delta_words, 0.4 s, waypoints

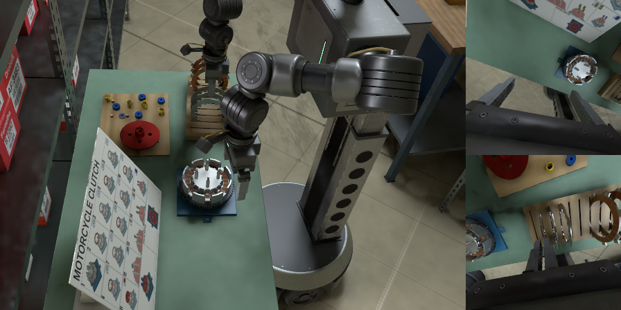R 27 989 1142, 0 100 -3, -4 3 100, 6. L 84 859 710, 0 100 0, -23 0 97, 110. Camera 1151, 7 74 67, 100 -9 0

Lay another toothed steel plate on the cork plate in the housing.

R right 2 down 22 tipaway 0 open 14 L right 1 near 1 tipaway 0
